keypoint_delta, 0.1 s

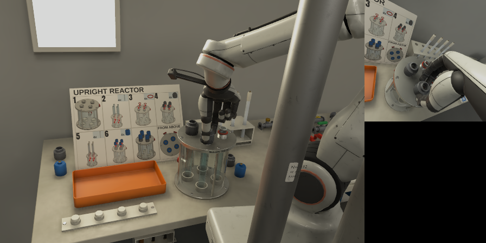R 109 415 825, 0 100 0, 26 0 96, 37, tips 21 36 176, 34 94 178, 9 94 179, -14 57 94, -31 55 85. Base. Camera 642, 3 42 91, 100 -7 0

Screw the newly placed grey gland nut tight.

R500500500497501517502501483t502515496i498494498m499493496r500500497l501501497 B500500500
